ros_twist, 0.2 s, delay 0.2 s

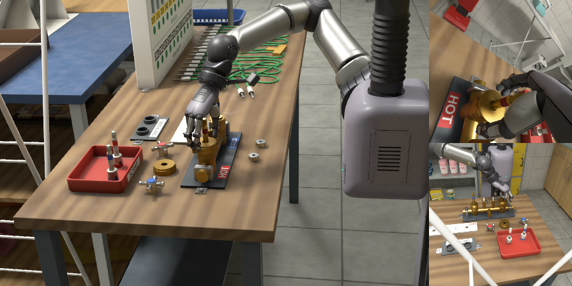R 425 -73 890, -1 -1 -100, 48 88 -1, 57, tips 12 4 104, 20 74 105, 6 74 105, -9 34 55. Base. Camera 168 1147 1495, 17 -88 -44, -99 -16 -6

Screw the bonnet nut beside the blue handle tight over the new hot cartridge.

twist: {linear: {x: 0.003, y: -0.001, z: -0.008}, angular: {x: 0.03, y: 0.02, z: 2.25}}
gripper: {position: 0.058}
thumb: {thumb_x: 0.000, thumb_y: 0.000, thumb_z: 0.000}
index: {index_x: 0.000, index_y: 0.000, index_z: 0.000}
middle: {middle_x: 0.000, middle_y: 0.000, middle_z: 0.000}
ring: {ring_x: 0.000, ring_y: 0.000, ring_z: 0.000}
cmd_vel: {linear: {x: 0.000, y: 0.000}, angular: {z: 0.00}}
